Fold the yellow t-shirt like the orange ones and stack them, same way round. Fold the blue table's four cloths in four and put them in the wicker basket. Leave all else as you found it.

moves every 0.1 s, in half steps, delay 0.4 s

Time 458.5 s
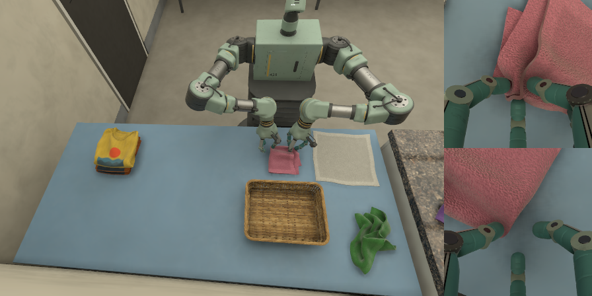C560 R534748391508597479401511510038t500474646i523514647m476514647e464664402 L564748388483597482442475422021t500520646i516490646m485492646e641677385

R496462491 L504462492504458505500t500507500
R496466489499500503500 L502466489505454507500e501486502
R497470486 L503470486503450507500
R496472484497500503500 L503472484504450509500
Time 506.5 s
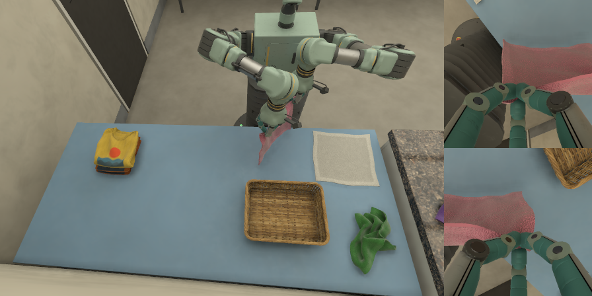C560 R527688373494600498405494469000t500497646i502506647m488509644e481629424 L559688409497600502479502402000t500504647i503495647m487493645e628642405

R486494570500548500500 L524494495500550500500
R489494568500548500500 L522494496498548501500
R493496567500546500500 L519496495498546501500
R496496563500544500500 L517498494500544500500
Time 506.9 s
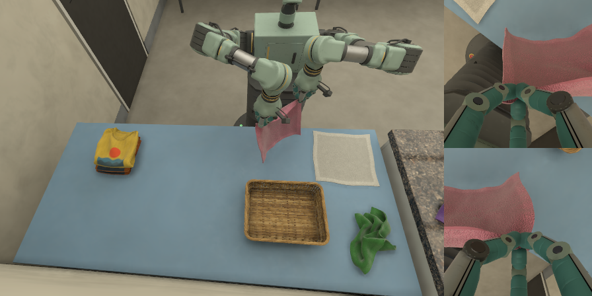C560 R523686382494600500400494497000t500497646i502506647m488509644e475626429 L564686408498600503453502412000t500504647i503495647m487493645e633640408

R499498560500542500500 L515498494500542500500
R500498556500540500500 L512498493500538500500
R503498552500538500500 L511498494500536500500
R503496548500534500500 L508498493500532500500
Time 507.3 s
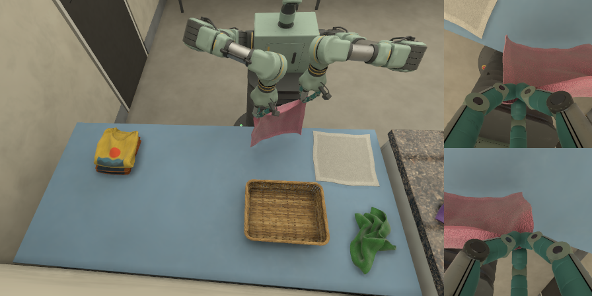C560 R521685391494600502402494520000t500497646i502506647m488509644e469624433 L567685407498600503433501425000t500504647i503495647m487493645e637639409

R504496545502530499500 L506498493500530500500
R504496539502526499500 L506496493500526500500
R504498535502522499500 L505498496498522501500
R503498525500516500500 L503498497497516499500
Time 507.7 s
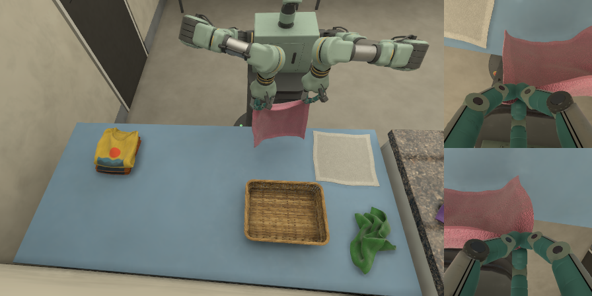C560 R521685401494600503410494544000t500497646i502506647m488509644e465623436 L569685405499600504417501444000t500504647i503495647m487493645e638639410

hold
hold
L499498503500500500500
hold
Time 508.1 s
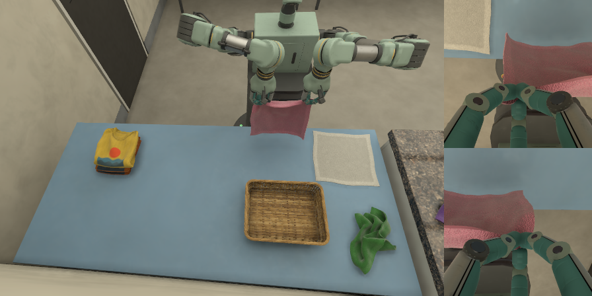C560 R522685407495600504418494556000t500497646i502506647m488509644e463623438 L570685404500600504410501456000t500503647i503495647m487494645e639638410

hold
hold
L501496504
R503498501
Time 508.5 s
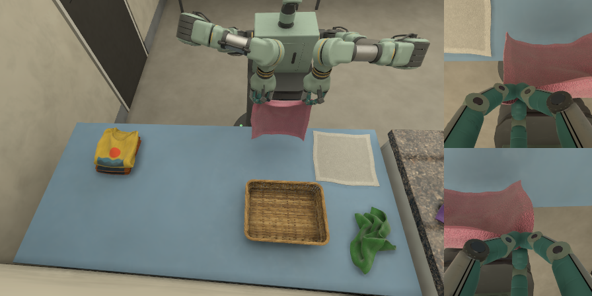C560 R522685408495600504419494558000t500497646i502506647m488509644e463622439 L570685404500600503409501459000t500503647i503495647m487494645e639638411

L503498503
hold
hold
R501498504
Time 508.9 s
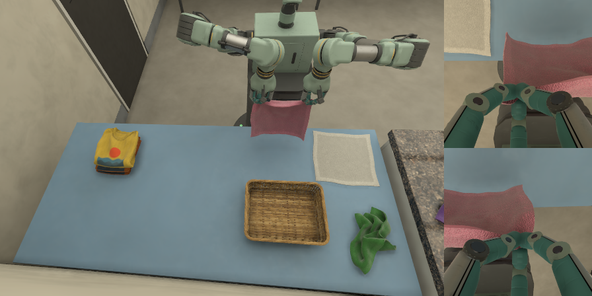C560 R522685408495600504419494558000t500497646i502506647m488509644e463622439 L570685404500600503409501458000t500503647i503495647m487494645e639638411

hold
hold
hold
hold
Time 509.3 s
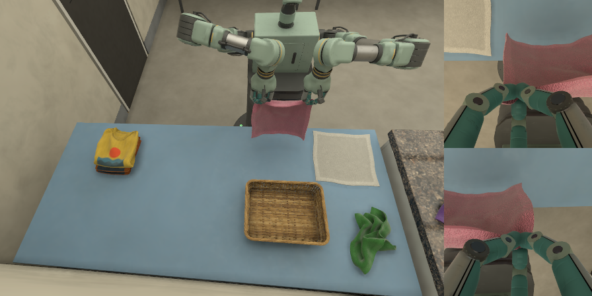C560 R522685408495600504419494558000t500497646i502506647m488509644e463622438 L571685404500600503409501458000t500503647i503495647m487494645e639638411

hold
hold
hold
hold
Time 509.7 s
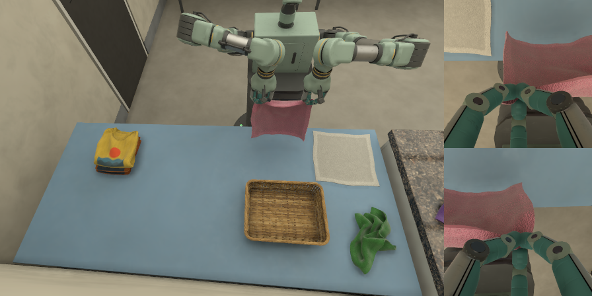C560 R522685408495600504419494558000t500497646i502506647m488509644e463622438 L571685404500600503409501458000t500503647i503495647m487494645e639638411

hold
hold
hold
hold
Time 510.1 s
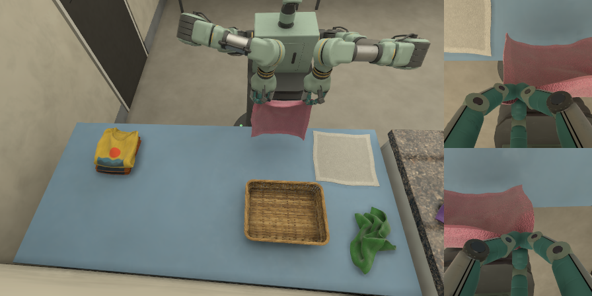C560 R522685408495600504419494558000t500497646i502506647m488509644e463622438 L571685404500600503409501458000t500503647i503495647m487494645e639638411

hold
hold
hold
hold
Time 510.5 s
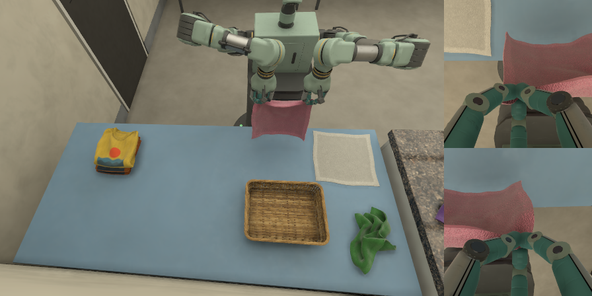C560 R522685408495600504419494558000t500497646i502506647m488509644e463622438 L571685404500600503409501458000t500503647i503495647m487494645e639638411

hold
hold
hold
hold
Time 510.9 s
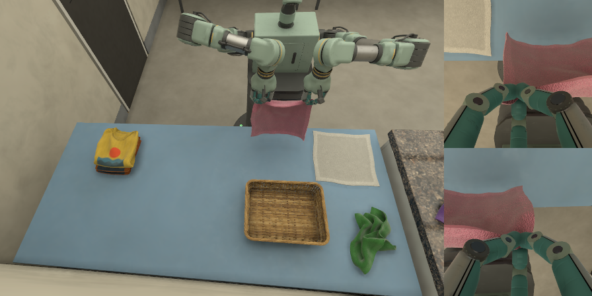C560 R522685408495600504419494558000t500497646i502506647m488509644e463622438 L571685404500600503409501458000t500503647i503495647m487494645e639638411

hold
R498508507 L500506506
R498522501498500501500 L500518500
R492546450496500501500 L496542450498500501500
R488572387492500501500 L491570386494500500500
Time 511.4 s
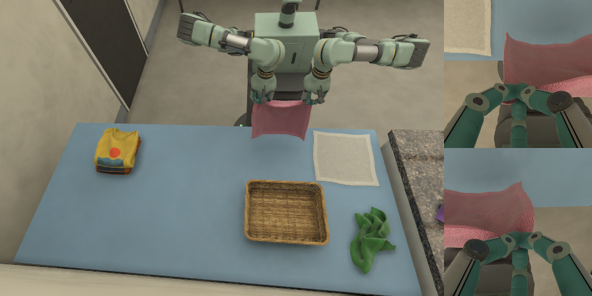C560 R522685408495600504419494558000t500497646i502506647m488509644e463622438 L571685404500600503409501458000t500503647i503495647m486494645e639638411

R483610329490500502500e536572420 L487608328490500502500
R481644302488500502500 L485642301487500500500
R481666302488500502500 L486666302487500500500
R483672318490500502500 L488672319489500500500
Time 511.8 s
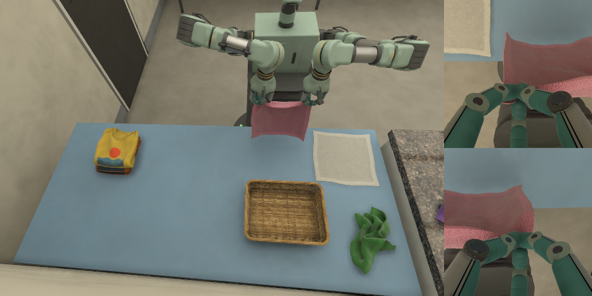C560 R522688407495600503419494558000t500497646i502506647m488509644e463624437 L570688403500600503409501459000t500503647i503495647m486494645e639640410

R486652356492500501500 L491654356
R489622397 L495622395
R493576441 L496576439
R496538474 L498536473
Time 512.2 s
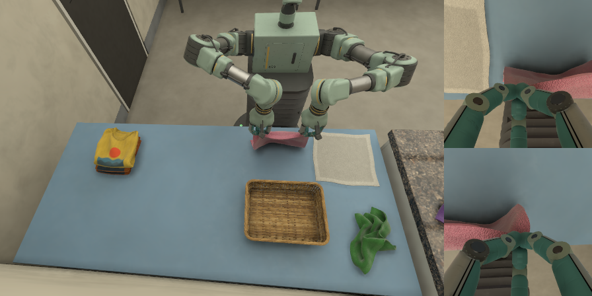C560 R519708379494600499419496559000t500497646i502506647m488509644e469637424 L568707374499600499409499458000t500503647i503495647m487494645e633652403

hold
hold
L501498502498500501500
R501498502
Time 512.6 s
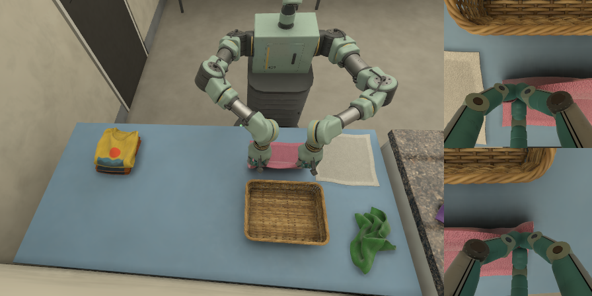C560 R517730358494600496419497559000t500497646i502506647m488509644e476653413 L566729354500600496409498458000t500503647i503495647m486494645e624666397

hold
hold
hold
hold
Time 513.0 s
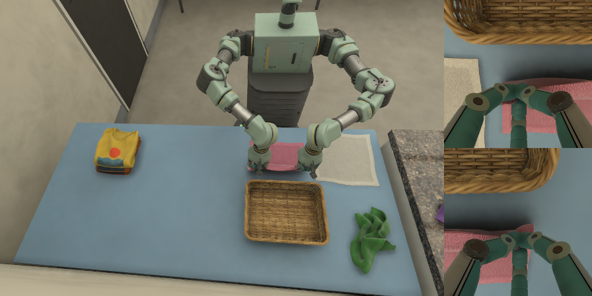C560 R517731357494600495419498559000t500497646i502506647m488509644e476655413 L566731353499600495409497459000t500503647i503495647m487494645e624667397

R500492513497500499500 L500494513497500499500
R503490525496500500500 L503490525496500500500
R505486537492500501500 L505488537492500501500
R507486547490500502500 L507486547490500502500
R507486553489500500500 L507490553490500502500
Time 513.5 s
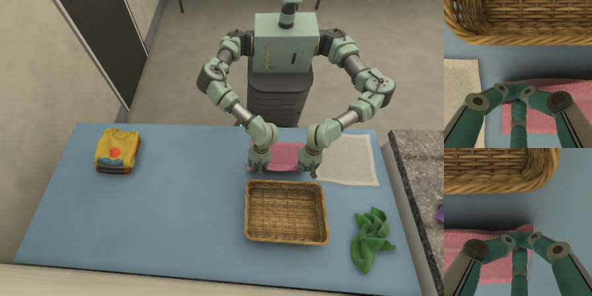C560 R517731357494600495419498559000t500497646i502506647m488509644e476655412 L566731353499600495409497459000t500504647i503495647m487494645e624667397

R509492559489500500500 L507494559490500502500
R508500561489500500500 L509500563490500502500
R508508566489500500500 L508508567487500500500
R507518570487500500500 L509518569487500500500
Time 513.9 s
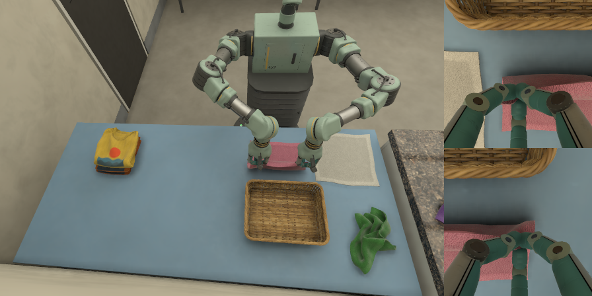C560 R518730362493599491419500559000t500497646i502506647m488509644e473652414 L567730358499600491409495459000t500504647i503495647m487494645e628666398

R507526574487500500500 L508526572487500500500e532526505
R507530574487500500500 L508532574488500502500e527526505
R506534573487500500500 L508534574488500502500e525530504
R507536570490500502500 L507536570488500502500
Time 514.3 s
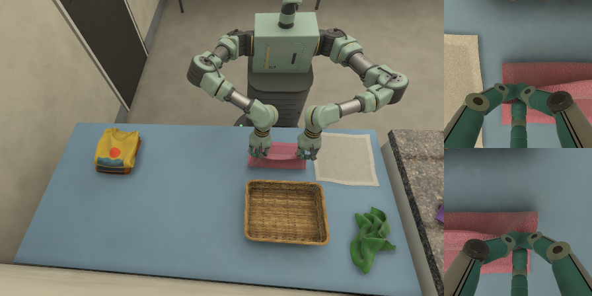C560 R519730372493599485419503558000t500497646i502506647m488509644e468649417 L568730367498599484409492459000t500504647i503495647m487494645e635665399

R508540567490500502500 L508538567489500500500
R508540566490500502500 L507542564489500500500
R506542562489500500500 L505542560489500500500
R505540558489500500500 L505540558490500502500
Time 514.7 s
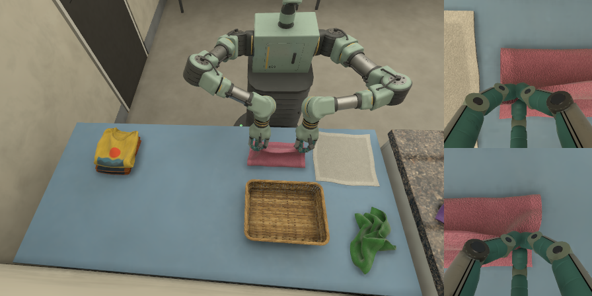C560 R520735383493597478419507558000t500497646i502506647m488509644e465649419 L570735378497597477409488460000t500504647i503495647m487494645e640668400

R505540554490500502500e520518484 L505540554492500501500
R505536547492500501500e520520484 L505536547492500501500
R505534543494500500500 L504534544494500500500
R503528535494500500500 L503528537494500500500
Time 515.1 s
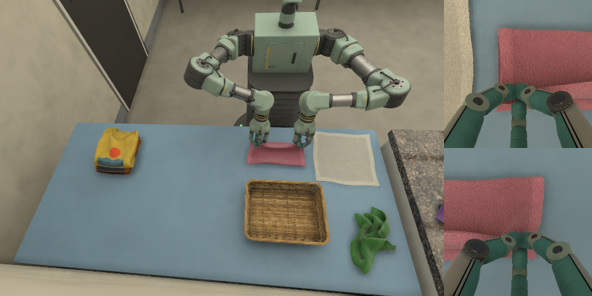C560 R521742392492596472419510558000t500497646i502506647m488509643e465652418 L571742388497596471409485461000t500504647i503495647m487494645e641672400

R503524531 L500522530
R501514521 L501514521
hold
hold
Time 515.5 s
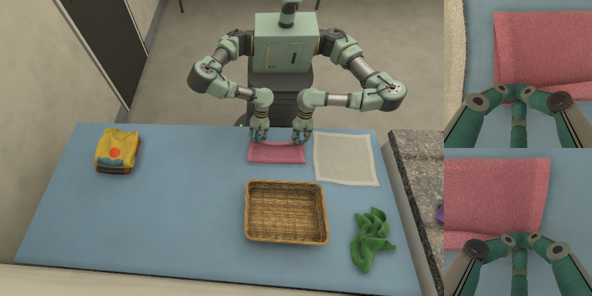C560 R522748399492594468419512557000t500497646i502506647m488509643e467655416 L572748395497594467409483461000t500504647i503495647m487494645e640677400

hold
hold
hold
hold
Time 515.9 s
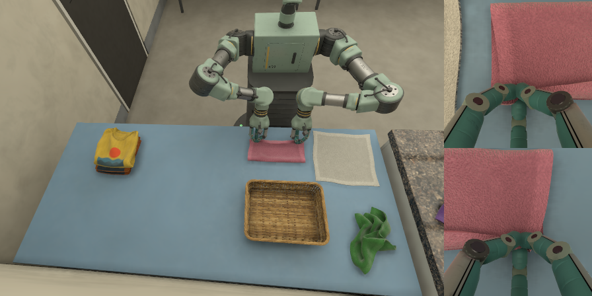C560 R523751402492594466419513557000t500497646i502506647m489509643e469658414 L572751398497594466409483461000t500504647i503495647m487494645e639679399

R498500501
hold
L501498502498500501500
hold
R499498503498500501500
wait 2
R500486494502500499500 L499486492502500499500
R499474485 L498474484
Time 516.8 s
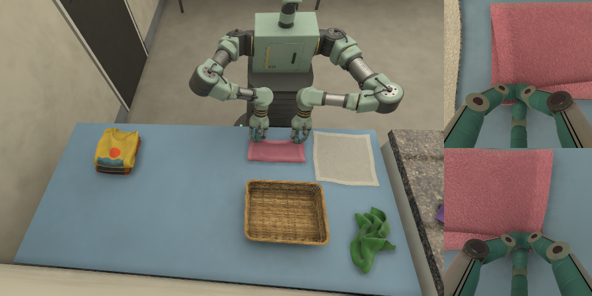C560 R522751402492594467419513557000t500497646i502506647m488509643e469658414 L572751398496594466409482461000t500504647i503495647m487494645e639679399

R498458471504500499500 L498458471504500499500
R497450463506500500500 L497450463506500500500
R497444452506500500500 L495444453508500499500
R497442446508502499500 L494442445508500499500
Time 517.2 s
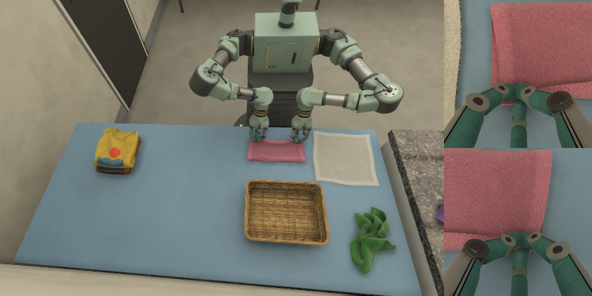C560 R522751402491594466419513557000t500497646i502506647m488509643e469658414 L572751398496594466409482462000t500504647i503495647m487494645e639679399

R496440438508502499500 L493440436510500498500
R494440432510500498500 L493440430510500498500
R493442426513500500500 L493442426515500499500
R494446421515500499500 L492446422515500499500
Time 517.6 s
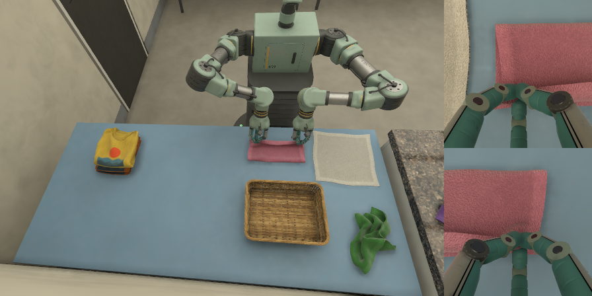C560 R522744397492595469419511557000t500497646i502506647m488509643e466653417 L571744392497595468409484461000t500504647i503495647m487494645e641674400

R493456419516500498500 L493456419515500499500
R493470419515500499500 L494468421513500500500
R493484424512500498500 L495484425511500500500
R494496432508500499500 L494496432508500499500
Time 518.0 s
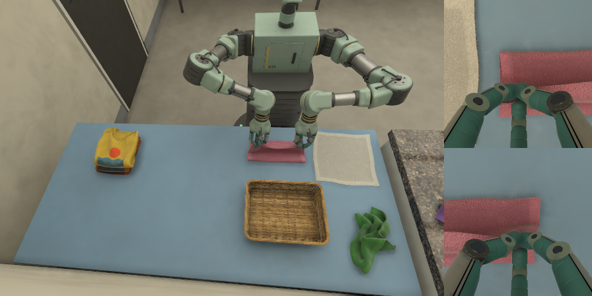C560 R521736388492596473419509558000t500497646i502506647m488509643e465648420 L570736383498596473409487460000t500504647i503495647m487494645e641668401

R495504442506500500500 L495504440506500500500
R497508452 L494508451
R497506469 L497506469502500499500
R498502484500500500500
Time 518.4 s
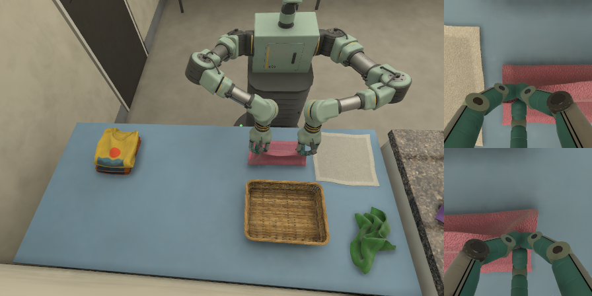C560 R520730373493598483419504559000t500497646i502506647m488509644e467648418 L569730369498598482409491459000t500504647i503495647m487494645e637665400

R499498496
hold
hold
hold
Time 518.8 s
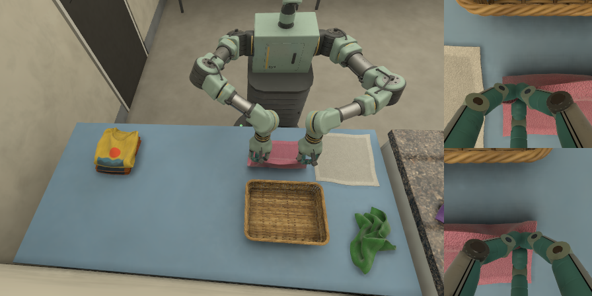C560 R519731365493599486419503559000t500497646i502506647m488509644e471651416 L568731360499599486409493459000t500504647i503495647m487494645e633666398

R500498513498500501500 L502498512498500501500
R503498525496500500500 L502498523494500502500
R503498537492500501500 L503498537490500502500
R504500545489500500500 L504500545488500502500
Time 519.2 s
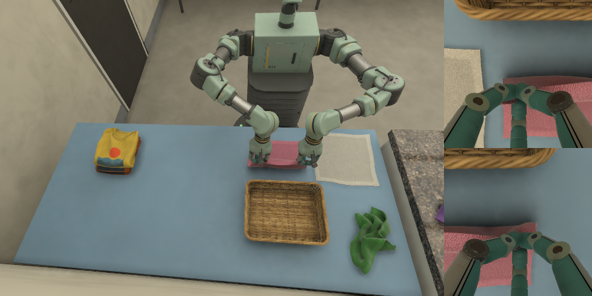C560 R519731364493599486419503559000t500497646i502506647m488509644e471651416 L568731359499599485409493459000t500504647i503495647m487494645e632667398

R505502554487500500500 L505502554487500500500
R505508558485500501500 L506506555486500503500
R505514560485500501500e486490509 L505514560485500501500
R504522562485500501500 L506522562484500502500
